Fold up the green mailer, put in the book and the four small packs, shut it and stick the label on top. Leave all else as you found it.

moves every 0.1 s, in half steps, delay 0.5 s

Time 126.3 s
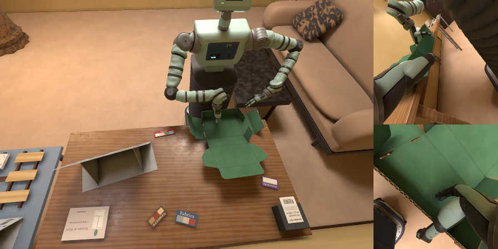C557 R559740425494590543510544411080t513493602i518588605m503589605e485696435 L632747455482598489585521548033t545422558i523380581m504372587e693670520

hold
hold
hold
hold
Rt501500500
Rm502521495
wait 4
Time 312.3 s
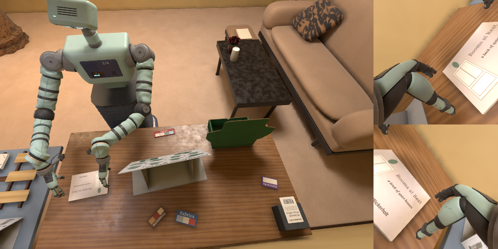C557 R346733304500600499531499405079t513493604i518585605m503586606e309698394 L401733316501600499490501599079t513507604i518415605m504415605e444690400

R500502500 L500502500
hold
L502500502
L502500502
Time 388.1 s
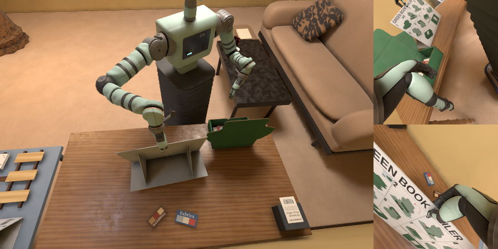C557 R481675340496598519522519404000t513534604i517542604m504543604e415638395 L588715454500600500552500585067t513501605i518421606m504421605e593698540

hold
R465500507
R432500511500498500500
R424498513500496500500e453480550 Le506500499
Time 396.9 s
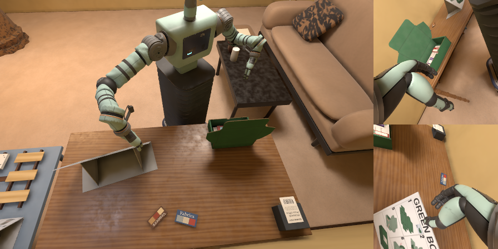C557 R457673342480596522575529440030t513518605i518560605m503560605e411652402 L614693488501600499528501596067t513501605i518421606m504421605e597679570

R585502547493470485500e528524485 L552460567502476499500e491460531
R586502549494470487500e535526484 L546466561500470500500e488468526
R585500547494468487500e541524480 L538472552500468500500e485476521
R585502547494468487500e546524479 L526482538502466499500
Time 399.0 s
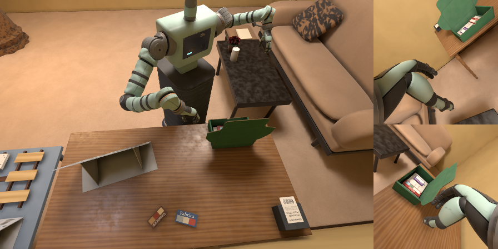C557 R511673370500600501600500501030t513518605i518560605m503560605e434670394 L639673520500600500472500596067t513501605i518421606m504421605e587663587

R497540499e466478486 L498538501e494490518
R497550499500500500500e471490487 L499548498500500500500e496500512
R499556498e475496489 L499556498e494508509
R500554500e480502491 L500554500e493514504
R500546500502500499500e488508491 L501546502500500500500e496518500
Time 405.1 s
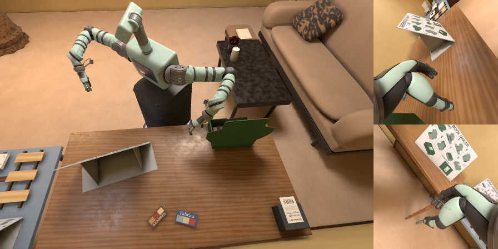C557 R338712468501600500520500402030t513518605i518560605m503561605e338672563 L509712372500600499589500546067t513501605i518421606m504421605e565678445

B507500484
hold
hold
hold
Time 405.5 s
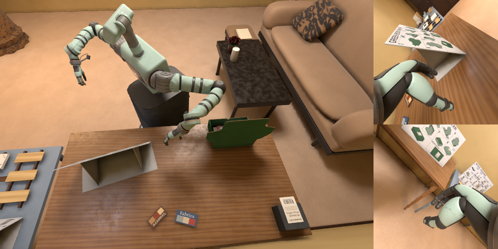C557 R328712480501600500505500400030t513518605i518560605m503561605e342672574 L482712359500600499595500532067t513501605i518421606m504421605e549678423

hold
hold
E503499
E514498
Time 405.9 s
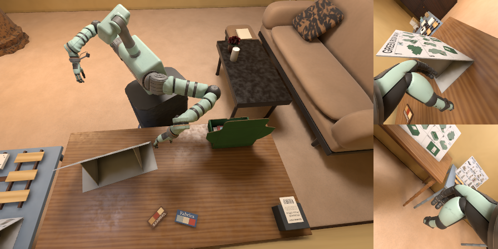C557 R326712483501600500502500400030t513518605i518560605m503561605e343672576 L477712357500600499596500529067t513501605i518421606m504421605e545678419

E534495
E560491
E586487
E611484
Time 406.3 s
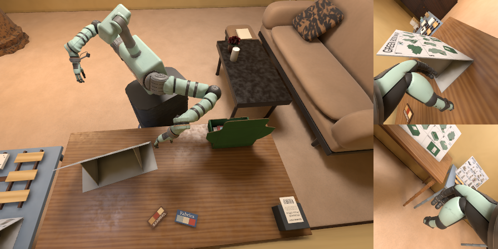C557 R326712483501600500502500400030t513518605i518560605m503561605e343672576 L477712357500600499596500530067t513501605i518421606m504421605e545678419

E632481
E649478
E661476
E669475
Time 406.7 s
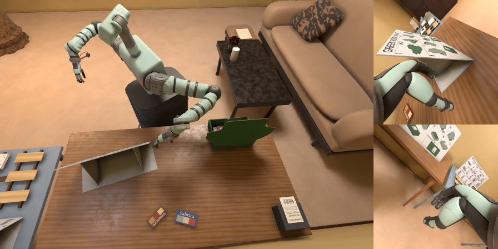C557 R326712483501600500502500400030t513518605i518560605m503561605e343672576 L478712357500600499596500530067t513501605i518421606m504421605e545678419

E671474
E669475
E661476
E649478
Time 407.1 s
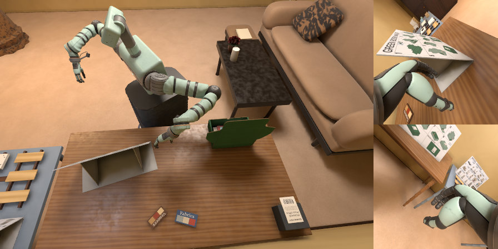C557 R326712483501600500502500400030t513518605i518560605m503561605e343672576 L478712357500600499596500530067t513501605i518421606m504421605e545678419

E632480
E610483
E586487
E559491
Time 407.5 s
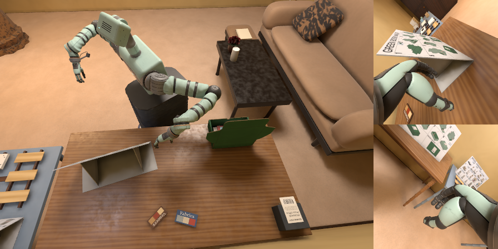C557 R326712483501600500502500400030t513518605i518560605m503561605e343672576 L478712357500600499596500530067t513501605i518421606m504421605e545678419

hold
hold
hold
hold
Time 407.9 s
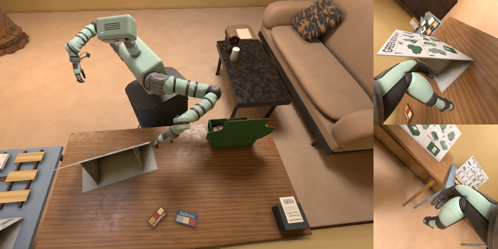C557 R326712483501600500502500400030t513518605i518560605m503561605e343672576 L478712357500600499596500530067t513501605i518421606m504421605e545678419

hold
hold
hold
Li500499500
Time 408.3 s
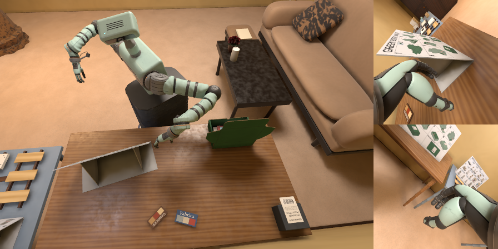C557 R326712483501600500502500400030t513518605i518560605m503561605e343672576 L478712357500600499596500530067t513501605i518421606m504421605e545678419

Lt499505499i500493498m500497499
Lt499516495i500482493m500487496
Lt498524490i500474487m500477491
Lt498524486i500476486m500476489
Lt500517488m500483491
Lt501508492m500489493
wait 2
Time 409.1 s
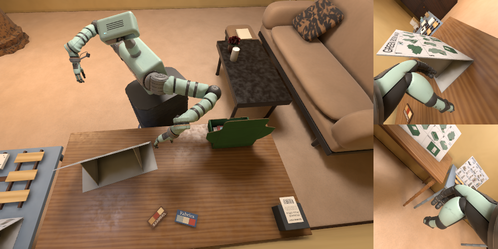C557 R326712483501600500502500400030t513518605i518560605m503561605e343672576 L478712357500600499596500530080t512514601i518405600m504409602e545678419

L495492461500496500500t500497503i500504503m500503502e492516457
L487480418500492500500t500494505m500503502e481530417
L482478403500490500500t500498502i500501502m500502502e474506406
L482476403498490500500t500495503i500503502m500502501e473486416
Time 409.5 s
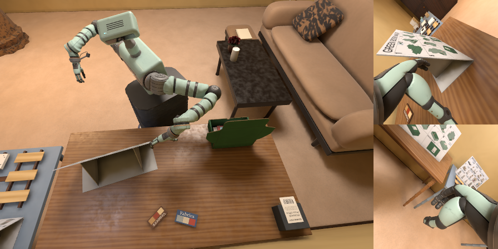C557 R326712483501600500502500400030t513518605i518560605m503561605e343672576 L478712357500600499596500530080t512530590i518390590m504391592e545678419

L484474405498490500500t501485508i499511505m500507502
L484476407498490500500t501500500i500503502m500501501
L484476405498490500500t500493504i500507504m500504502
L484478403498490500500t500509495i500494497m500497500
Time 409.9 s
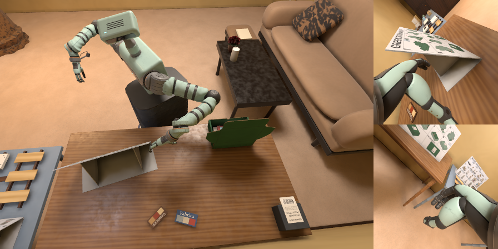C557 R326712483501600500502500400030t513518605i518560605m503561605e343672576 L476709346500600500594500533080t512527592i518393592m504392593e542681404

L486490403496488499500i500495497
L486506405496486499500
L488526410496484501500t500503498
L491546416496480499500
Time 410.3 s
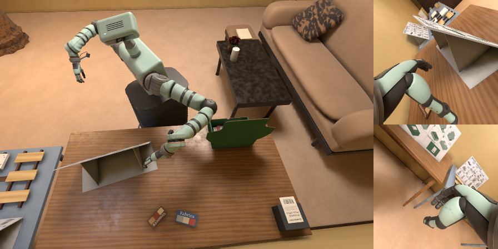C557 R326712483500600500502500400030t513518605i518560605m503561605e343672576 L472704324500600500592500540080t513521596i517399595m504395594e534675387

L496562425498478500500
L497572431498480500500
L499576433496480499500
L503576434494478499500
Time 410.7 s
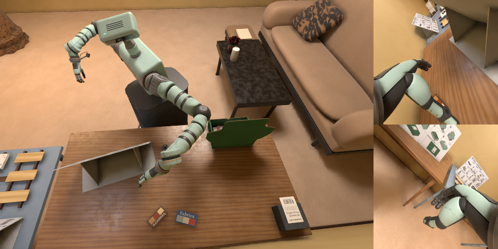C557 R326712483500600500502500400030t513518605i518560605m503561605e343672576 L468703303500600501588500548080t513527593i518394593m504394595e523671374

L503574432496478499500
L498568437496480499500
L495544463496488499500
L497516490
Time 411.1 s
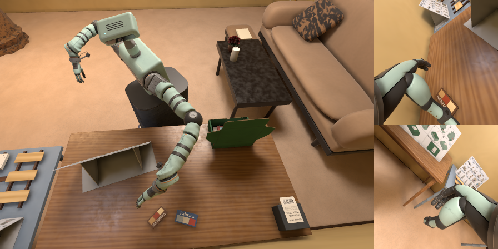C557 R326712483500600500502500400030t513518605i518560605m503561605e343672576 L467717286500600501580499560080t513528593i518394593m504393594e511670364

hold
hold
hold
hold
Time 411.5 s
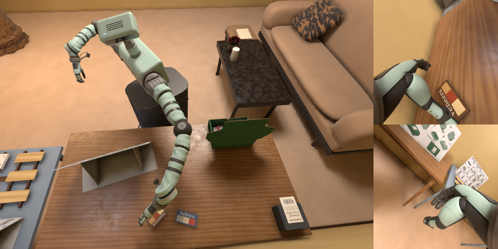C557 R326712482500600500502500400030t513518605i518560605m503561605e343672576 L467732272500600500570500572080t513528593i518394593m504393594e500681358

L498502502
L496500501
hold
hold
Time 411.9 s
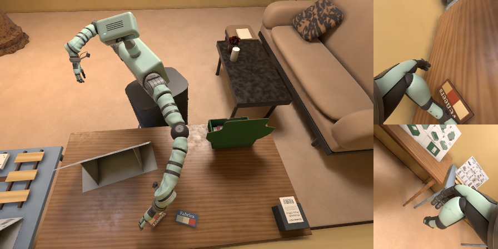C557 R327712483500600500502500400030t513518605i518560605m503561605e343672576 L467733272501600499569500572080t513528593i518394593m504393594e500682357

hold
L516520504500498500500
L530538504
L524542501500498500500
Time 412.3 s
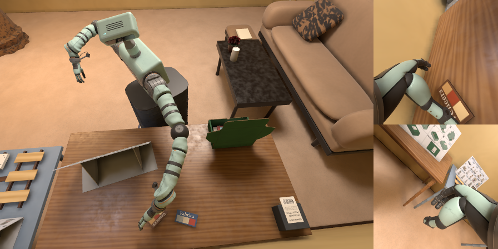C557 R326712483501600500502500400030t513518605i518560605m503561605e343672576 L466733271501600499569500572080t513528593i518394593m504393594e499682357

L514544502
L506542503
L502538502
L500524502
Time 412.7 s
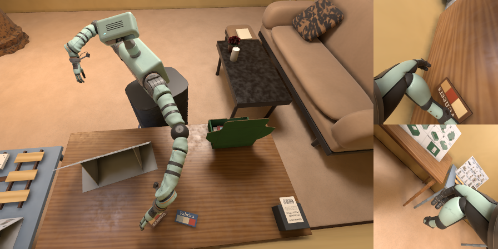C557 R326712483501600500502500400030t513518605i518560605m503561605e343672576 L469737271501600499569500573080t513528593i518394593m504393594e500684358

hold
hold
hold
hold
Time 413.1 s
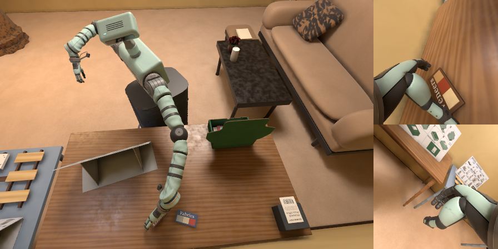C557 R326712483501600500502500400030t513518605i518560605m503561605e343672576 L471747271501600500568500573080t513528593i518394593m504393594e498690358

hold
L502498502
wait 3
Lt500495504i500505504m500506504
Lt500490507i500511508m500512508
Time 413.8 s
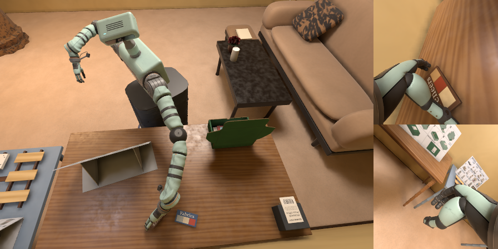C557 R326712483501600500502500400030t513518605i518560605m503561605e343672576 L471747271501600499568500573080t513528593i518394593m504393594e498690358

Lt500489507i500512508m500512508
Lt500492505i500513508m500512507
Lt500495503i500512506m500512504
Lt500496502i500508503m500512503
R502502502 Lt500491503i500510503m500504501
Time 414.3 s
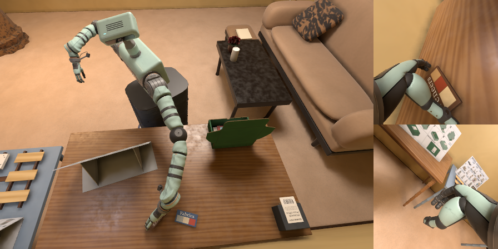C557 R326712483501600500502500400030t513518605i518560605m503561605e343672576 L471747271501600499568500573080t513522597i518400598m504401600e498690358

Lt501477505i500518503m500507500
Lt502461506i499527503m500512501
hold
Lt502458504i499533504m500519502
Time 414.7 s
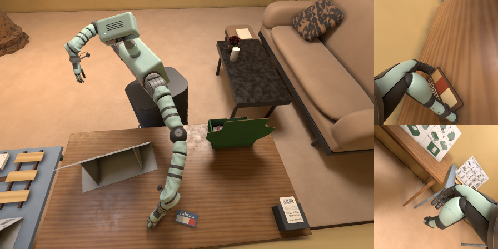C557 R326712483501600500502500400030t513518605i518560605m503561605e343672576 L471747271500600499568501573080t513518600i518410603m504409604e498690358

Lt502457502i499535503m500520501
Lt502455499i500535499m500520499
Li499533499m500518499
Lt502454500i499532499m500517499
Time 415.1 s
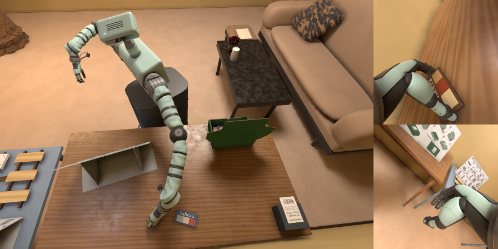C557 R326712483501600500502500400030t513518605i518560605m503561605e343672576 L471746271501600499568500573080t512511603i517414604m504413605e498690358

L506508503t500477504i499516502m500509500
L509506505t500502499i500498500m500498500
L511510507t501520496i501486498m500489500
L511506508t501522496i501487498m500490500
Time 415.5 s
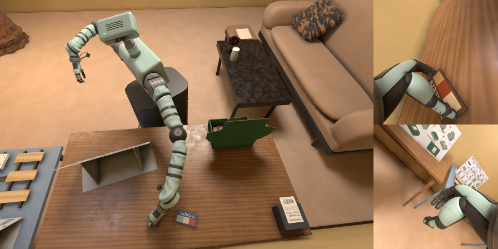C557 R326712483501600500502500400030t513518605i518560605m503561605e343672576 L471746272502600500568499573080t512513602i518416605m504416605e497690358

L507500505t500512497i500491499m500494500
Lt500506498i500494499m500496500
Lt500506497i500492496m500492497
Lt500508495i500487493m500487493
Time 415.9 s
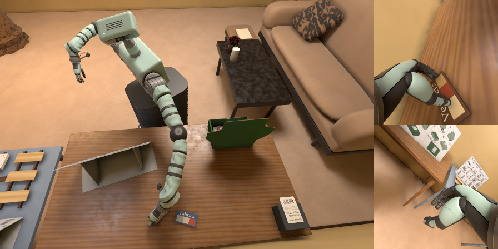C557 R326712483501600500502500400030t513518605i518560605m503561605e343673576 L472745273501600500568499573077t512508603i518420606m504416605e499688358

Lt503510493i500486491m500486491
Lt502506495i500488492m500490493
Li500493494
Lt499500499
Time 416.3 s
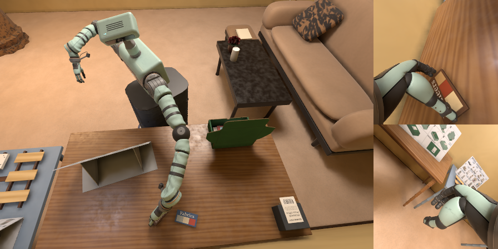C557 R326712483501600500502500400030t513518605i518560605m503561605e343672576 L472744273501600499568500573080t512518600i518411604m504409604e501688359

Lm500499500
hold
L500504502t499500500
L500510502
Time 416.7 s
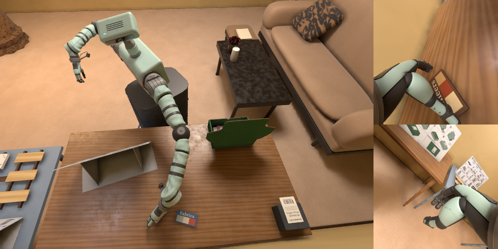C557 R327712483501600500502500400030t513518605i518560605m503561605e343672576 L472744273501600499568500573080t514525595i518398596m504397596e501688359

L500516502
L502516502
L502512502
hold
hold
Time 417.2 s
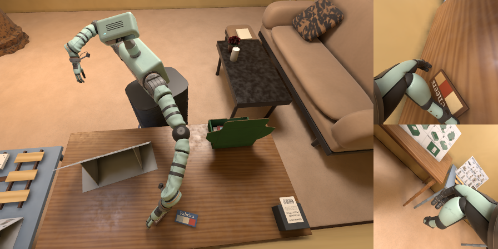C557 R327712483501600500502500400030t513518605i518560605m503561605e343672576 L472745273501600499568500573080t513525595i518396595m504396596e501688359

hold
Lt500495503i500506504m500506504
Lt500489507i500511508m500511508
Lt500489507i500512508m500512508
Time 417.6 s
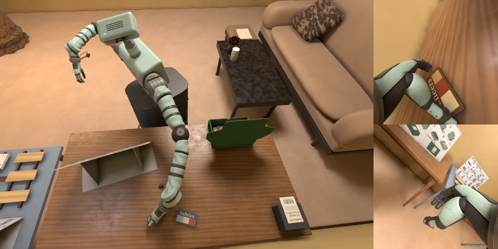C557 R326712483501600500502500400030t513518605i518560605m503561605e343672576 L472748273501600499568500573080t513525595i518396595m504396596e500690359

Lt500492505i500513507m500513506
Lt500497502i500506502m500512503
Lt500500499i500508503m500504500
Li500509503m500504501
Lt500492502i500512503m500508502
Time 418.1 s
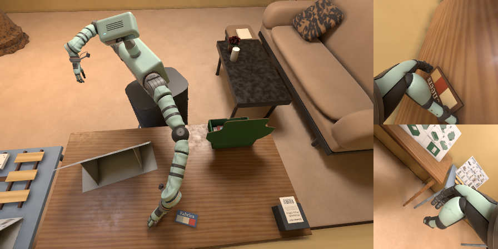C557 R326712483501600500502500400030t513518605i518560605m503561605e343672576 L472747273500600499568501573080t513517600i518405602m504401602e500690359

Lt500490503m500509503
Lt500489504
Lt501488503i499512503
L503504504t501488504
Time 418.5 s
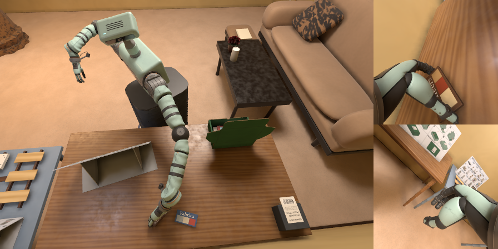C557 R326712483501600500502500400030t513518605i518560605m503561605e343672576 L472747273500600498568501573080t513519599i518409603m504405603e500690359

L503496504t501487504i499515504m500509502
L502480502
L500462502t499484504i499516504
L501450504t499482504i499516504
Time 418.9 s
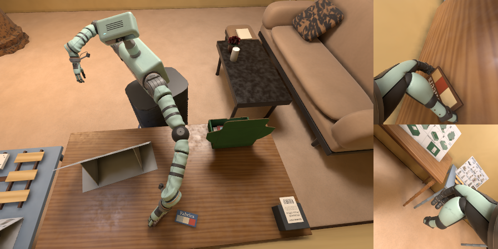C557 R326712483501600500502500400030t513518605i518560605m503561605e343672576 L472747273500600498568501573080t513516600i518408603m504406604e500690359

L501442504
L500454502t499481504i499518504m500507501
L500480502t499480504i499520504m500509501
hold
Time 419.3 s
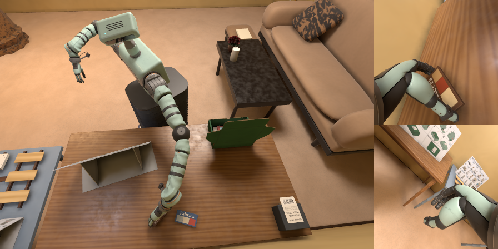C557 R327712483501600500502500400030t513518605i518560605m503561605e343672576 L472741273501600499568500573080t514516601i518409603m504409605e502687359

Lt499478504i499522504
Lt499476504m501510501
hold
L501492506t499474504i499523504
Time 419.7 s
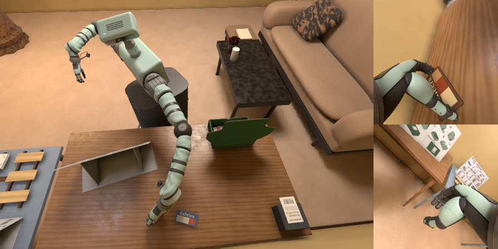C557 R326712483501600500502500400030t513518605i518560605m503561605e343672576 L472733273501600499568500573080t513515601i518408603m503408604e504681359

L506458519t499473504i499524504m500511501e521448509
Re496492498 L508422533t499472504i499525505e537412523
L505406543t499471504i499526505e536412531
L500406546t499470503i499527504m501512501
L496408544t499469503i499528504m501513501
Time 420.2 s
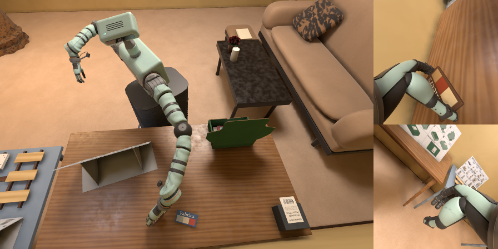C557 R327712483501600500502500400030t513518605i518560605m503561605e343672576 L472733273501600499568500573080t513515601i518408603m504408604e504680360

L501406540t501475502i500520502m500515501
L508412547502502502500t500515499i501484498m499497500
L509444537
Lm500493500
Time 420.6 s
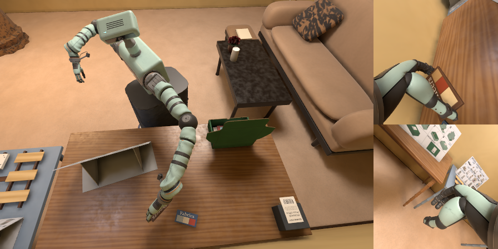C557 R327712483501600500502500400030t513518605i518560605m503561605e343672576 L474717280501600499568500573080t513514602i518408603m503408604e513664366

L499500504t500508499i500494499
hold
L500500502
hold
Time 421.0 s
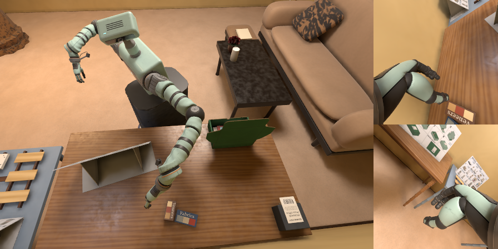C557 R326712483501600500502500400030t513518605i518560605m503561605e343672576 L474697289500600499569501573057t513493606i517426607m503420605e520664372

hold
Lt500501500i500499500m500499500
Lt500503499i500497499m500497500
L500502502t500504499i500496499m500496500
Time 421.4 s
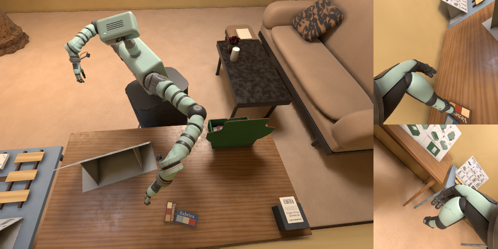C557 R326712483501600500502500400030t513518605i518560605m503561605e343672576 L474697290500600500569500573078t512506604i518415605m504415605e520664372

Lm500496500
hold
hold
hold
hold
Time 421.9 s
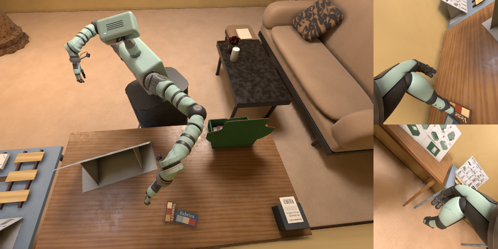C557 R326712483501600500502500400030t513518605i518560605m503561605e343672576 L474696290500600500569500573080t512508604i518414605m504413605e520664372

Le498512498
L502500502e497530494
Le493542489
Le490544487
Le486550484
